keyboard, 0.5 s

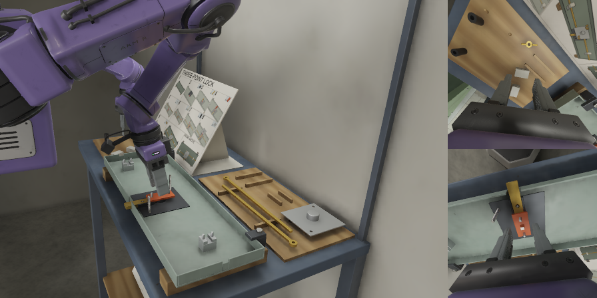R -137 402 777, 19 98 10, -48 0 88, 42. L -296 405 1164, 0 100 0, 88 0 -48, 45. Base. Camera 483, 2 36 93, 100 -5 0

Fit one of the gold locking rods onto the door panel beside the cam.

R> d69 r12 w49 i3 e33 j7 x14
